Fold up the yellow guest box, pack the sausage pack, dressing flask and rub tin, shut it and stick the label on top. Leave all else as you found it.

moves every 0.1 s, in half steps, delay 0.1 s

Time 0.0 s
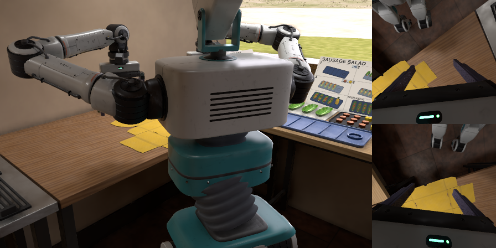C521 R517587555500600500406500465128e591531551 L444591517500600500407500464128e396534461

hold
R500494500 L500494500
R500480500e500482500 L500480500e500482500
R500468500e500466500 L500468500e500466500
R500464500e500460500 L500464500e500460500
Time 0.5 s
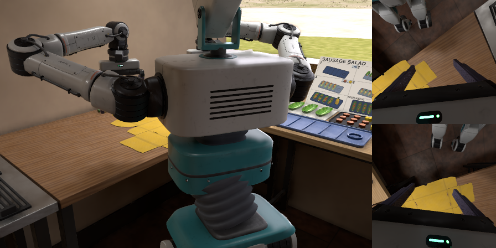C521 R517584555500600500406500465128e591529551 L444588518500600500407500464128e396533461

R500474500e500472500 L500474500e500472500
hold
hold
R500500500
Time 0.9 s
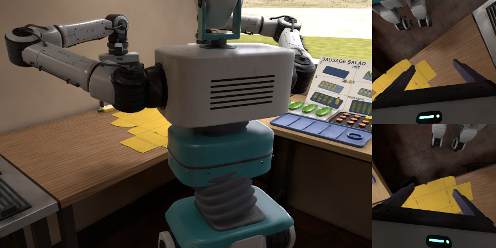C521 R517579555500600500406500465128e591523551 L444584518500600500407500464128e396527461

hold
hold
B500500499
B500500493
B500500483
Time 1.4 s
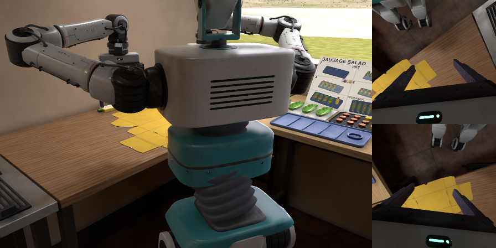C521 R517579555500600500406500465128e592523550 L444583518500600500406500465128e396527462

B500500472
R502500500 L502500500 B500500461
R502500500 L502500500 B500500452
R502500500 B500500443
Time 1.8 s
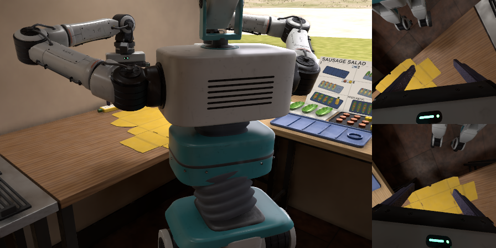C521 R528579555500600500403500474128e603523543 L451583525500600500404500474128e399527476

R502500500 B500500436
B500500430
L502500500 B500500425
B500500423
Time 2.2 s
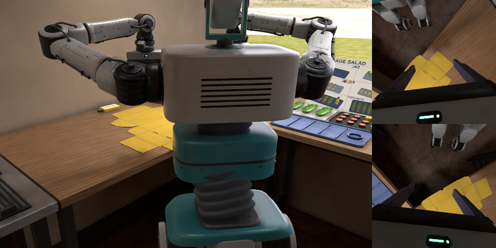C521 R547579554500600500400500491128e617523530 L466583537500600500400500491128e405527495

B500500422
B500500423
B500500425
B500500430
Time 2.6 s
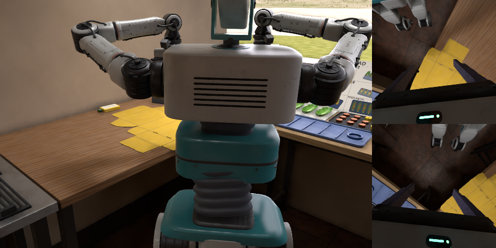C521 R572579546500600500401500515128e635523506 L490584549500600500401500514128e420527523

B500500435
B500500442
B500500451
B500500461
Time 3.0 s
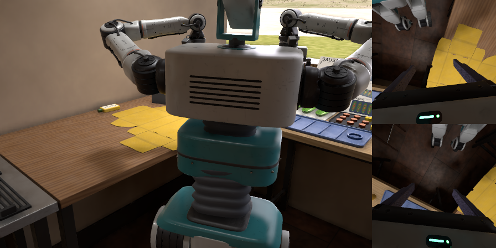C521 R593579534500600500407500536128e646524479 L513583554500600500407500536128e441527546

L498500502 B500500471
B500500481
R498500502 L498500500
L498500500 B505500499
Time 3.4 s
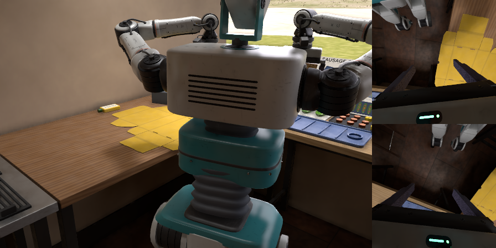C521 R599579528500600500410500543128e648523472 L522583555500600500410500543128e447527551

B515500501
B526500500
B536500500
B544500500
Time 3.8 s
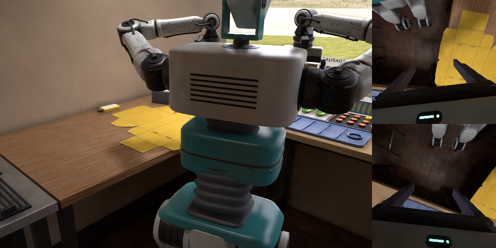C521 R602579535500600500410500543128e652523481 L525583562500600500410500543128e451527560

B551500499
B558500499
B563500500
B565500500
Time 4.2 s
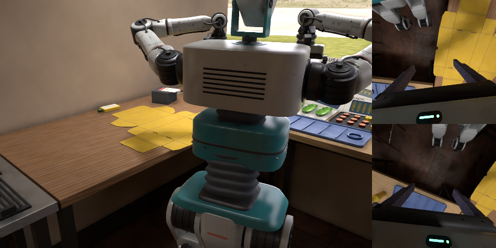C521 R612579556500600500410500543128e663523504 L535583583500600500410500543128e462527582

B566500500
B566500500
B565500500
B561500500
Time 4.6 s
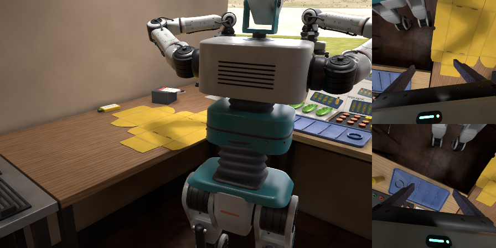C521 R623579580500600500410500543128e672523523 L546583606500600500410500543128e472527602

B555500500
B548500500
B541500500
B532500500
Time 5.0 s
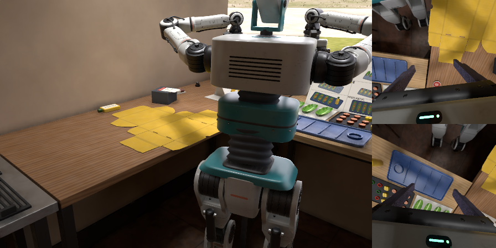C521 R634579602500600500410500543128e682523546 L557584629500600500410500543128e482527624

B522500499
B511500499
B503500502
B499500508
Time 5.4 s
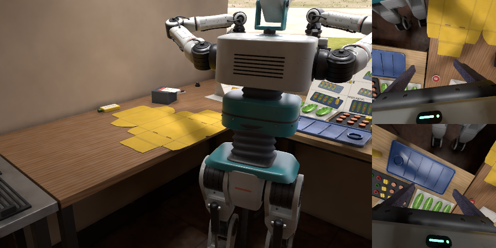C521 R639579612500600500410500543128e687523555 L561584639500600500410500543128e487527634

B498500516
B498500524
R498500502 L498500500 B498500533
B497500540
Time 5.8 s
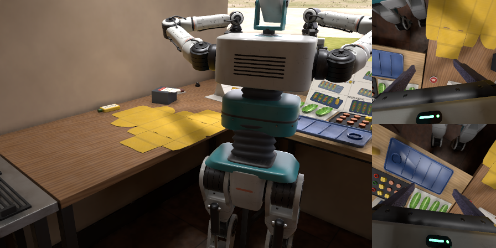C521 R635579614500600500408500539128e685523559 L556583637500600500408500539128e482527629

B496500547
L498500500 B495499554
B495499561
B494500566
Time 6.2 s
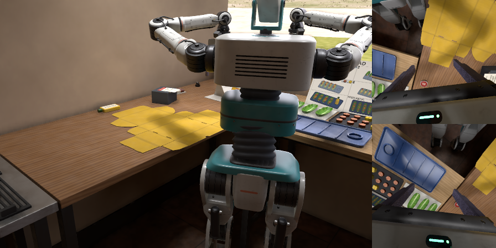C521 R619579622500600500403500523128e676523579 L537583632500600500403500523128e463527609

R498500500 B494500570
B493500574
B493499578
B493499580
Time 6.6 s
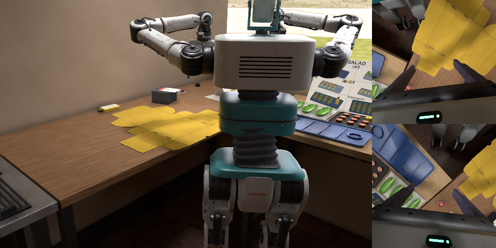C521 R599579628500600500400500505128e666523595 L517584623500600500400500504128e450527589

B493499581
B493500582
B493500582
B493500581
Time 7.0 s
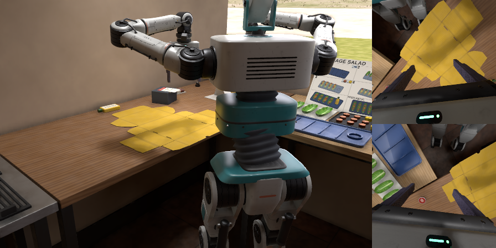C521 R573579630500600500402500480128e645523614 L495583605500600500402500480128e438527556

B493499578
B493499575
B493499572
B494500568
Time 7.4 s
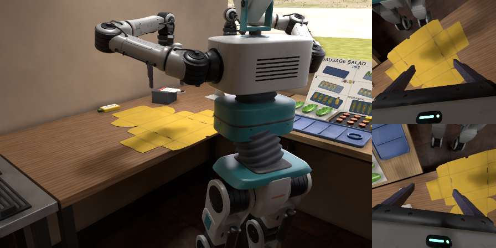C521 R544579625500600500411500455128e616523630 L476583580500600500411500455128e434527514

B495500563
B495500556
B495500550
B496500543
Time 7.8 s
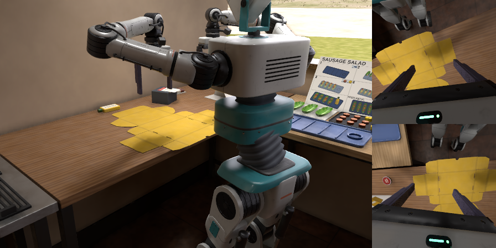C521 R526579617500600500421500439128e596523635 L467584560500600500421500439128e438527489

B497500536
R500500502 B498500527
R502500502 B498500519
L502500502 B499500511
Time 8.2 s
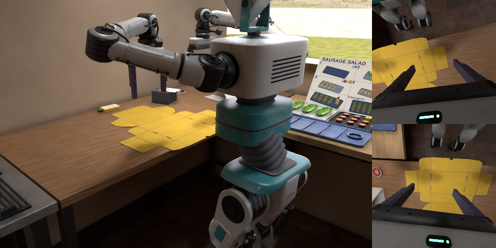C521 R517579611500600500427500432128e588523636 L464583549500600500427500432128e441527478

hold
L500500502
hold
hold
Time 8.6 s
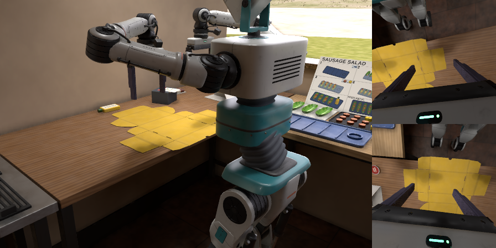C521 R516579610500600500428500431128e586523636 L464583547500600500428500430128e442527476

R499508520500516500460 L504506524500484500460
R495516540500532500460 L508512551500468500460
R494520550500538500460 L510514561500462500460
R494520550500538500460 L508514559500462500500
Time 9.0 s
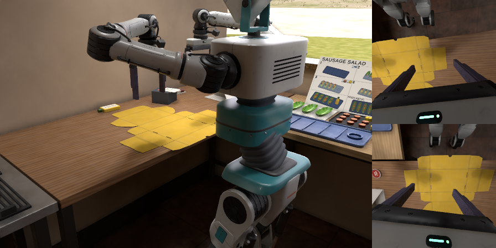C521 R515581614500600500420500440116e587524637 L464585552500600500437500422128e442526482

R496518548500538500460 L504514554502464500460
R496520548500538500460 L502514552502464500460
R494520548502538500460 L498514548502462500460
R495518546502538500465 L493514544502462500460
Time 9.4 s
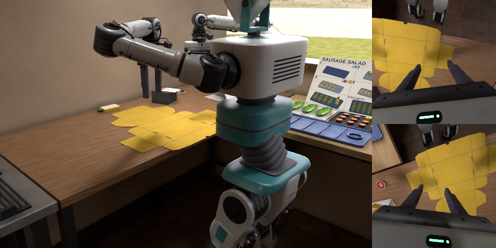C521 R514586626500600499405500468050e588527638 L466588566500600500465500406088e444526496

R495518546500538500500 L485514539502464500460e508494529
R494520548500538500500 L482514533500464500461
R494520548502538500500 L478512528500464500500
R495520546502538502500 L472514524502462502500
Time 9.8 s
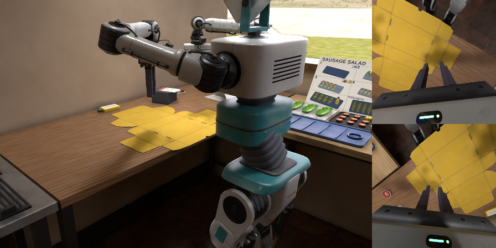C521 R513589635501600499400501494026e588529638 L463591573501600500489500401027e445525500

R493520546500538502500 L466514520502462502500
R494520548500538500500 L463514515500464500500
R495522546502538500500e490504499 L457516511500464500500
R495524544502538500500e494502498 L454518505502462500500
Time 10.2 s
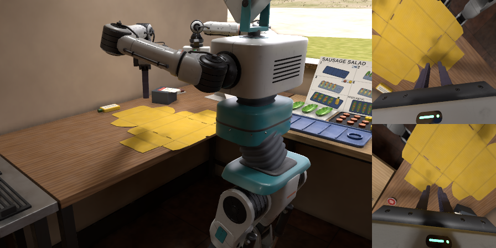C521 R512594646500600499403500523026e587531639 L456594578500600500517500402026e445527504

R495524544500538500500 L450518500502462500500
R495526542500538500500 L448518500500464500500
R495532538502538500500 L448520498500464502500
R496536530502536500500 L452524496500464502500
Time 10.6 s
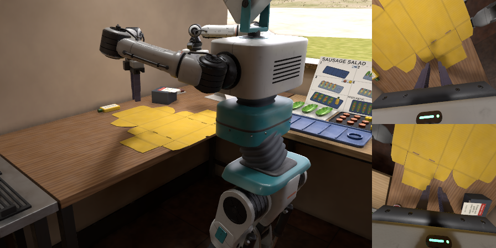C521 R511599655500600499413501550026e584533638 L445598578501600500544500410026e445529503

R499538516500526500500 L460528495500462500500
R500538506500516502500 L468532498500464500500
R500526502502508502500 L482534499500472502500
R500512502 L496534500500482502500
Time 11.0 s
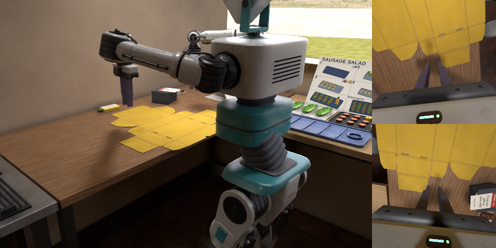C521 R510607659500600499425501567026e582537638 L436604578501600500568499426026e444532503

R500502500 L500522500502490500500
L500510500
hold
hold
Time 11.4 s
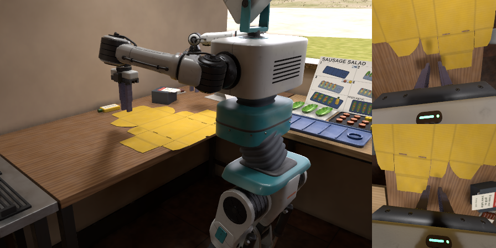C521 R511609659500600500426500567026e583538639 L435609578500600500574500433026e443535503

hold
hold
R498538500 L500538500e500508504
R498576502 L500576500
R496594504 L498592500
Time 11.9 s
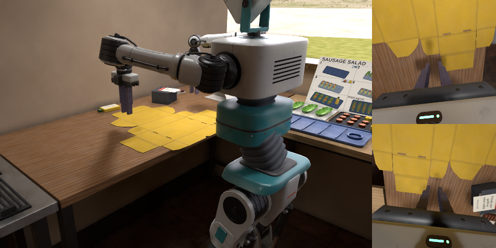C521 R510617659500600500426500567026e582541639 L436617577500600500574500433026e443537504

R496588504 L498588502
R498578500 L500578500
R500566500 L500566500
R500548500500498500500 L500548500
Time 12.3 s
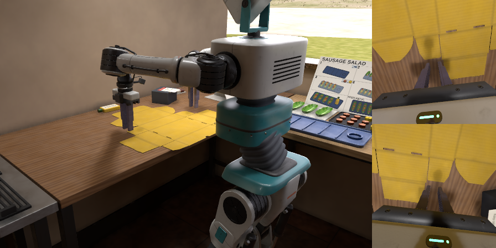C521 R510634660500600500426500567026e580550639 L435634578500600500574500433026e443546506

R500530500 L500530500
R498514500 L498514500
hold
hold
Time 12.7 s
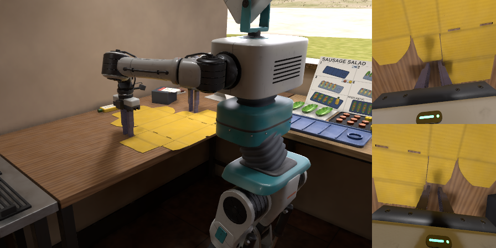C521 R510638660500600500426500567026e579552638 L435638578500600500574500433026e443547507

R496506498500508500500 L502506504500492500500
R490504493500514500500 L505504508500484500500
R481504483500512500500 L515504519500488500500
R478504478498504498500 L522504526498496498500
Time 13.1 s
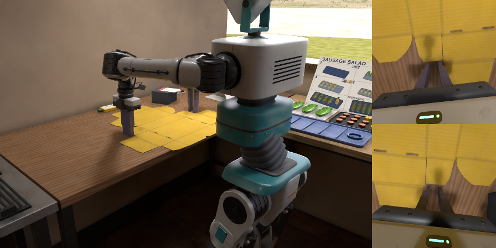C521 R509638659500600500430500571026e578552638 L436638578500600500578500438026e443548507

R483502483491500491500 L518502521493498489500
R481500483483498487500 L520500522489502481500
R481500483482484493500 L518500521495516482500
R481498483488472501500 L518498521503528486500
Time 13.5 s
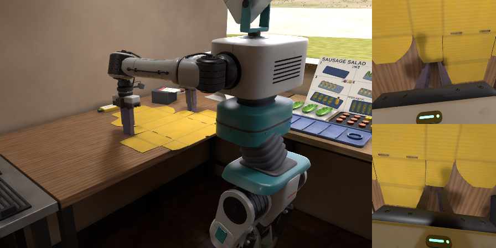C521 R508637659510599495428511568026e568553634 L436637579506599490576489436025e447550515

R481486481 L520486522507520492500
R480472478496494506500 L522472522508506497500
R478458474499500512500 L526458524512498499500
R474454470501504516500 L530454528516496501500
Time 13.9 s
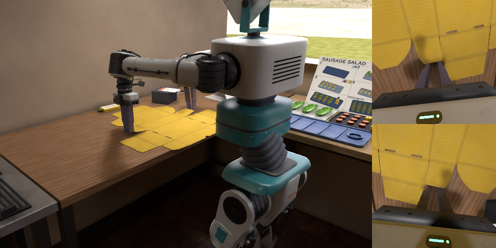C521 R507632658509600496424509564025e570550635 L437632580505600492572491431026e446547514

R469458464503504516500 L536456533516496505500
R465464459503504514500e518466505 L539462537514496505500
R458470451501502508500e490476495 L547470546508498501500e511476519
R454474448e473484486 L546474550502500500500
